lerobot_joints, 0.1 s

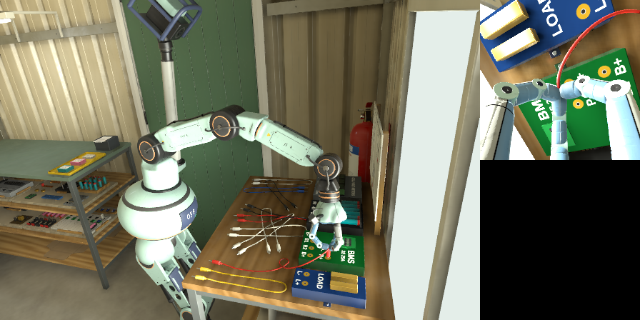R joints 12 59 49 -16 60 -130, 667 -218 72, 6 -29 -96, -57 78 -27, 0, tips 0 -7 132, 10 3 132, -6 2 133. Torso joints 299. Base. Camera 714 -1019 711, -33 86 -39, 94 32 -9
{"j1.pos": 12.4, "j2.pos": 59.1, "j3.pos": 49.1, "j4.pos": -16.4, "j5.pos": 60.0, "j6.pos": -129.9, "grip.pos": 0, "thumb_x.pos": 0.0, "thumb_y.pos": -6.7, "thumb_z.pos": 132.4, "index_x.pos": 9.6, "index_y.pos": 2.7, "index_z.pos": 132.0, "middle_x.pos": -5.8, "middle_y.pos": 2.5, "middle_z.pos": 133.1, "t1.pos": 299.0, "forward.pos": 0.0, "left.pos": 0.0, "turn_left.pos": 0.0}

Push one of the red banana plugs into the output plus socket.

{"j1.pos": 14.9, "j2.pos": 62.9, "j3.pos": 40.5, "j4.pos": -7.0, "j5.pos": 67.2, "j6.pos": -137.0, "grip.pos": 0, "thumb_x.pos": 0.0, "thumb_y.pos": -2.5, "thumb_z.pos": 130.3, "index_x.pos": 4.7, "index_y.pos": 2.6, "index_z.pos": 129.0, "middle_x.pos": 1.0, "middle_y.pos": 0.0, "middle_z.pos": 128.8, "t1.pos": 298.8, "forward.pos": -0.2, "left.pos": -0.1, "turn_left.pos": 0.0}
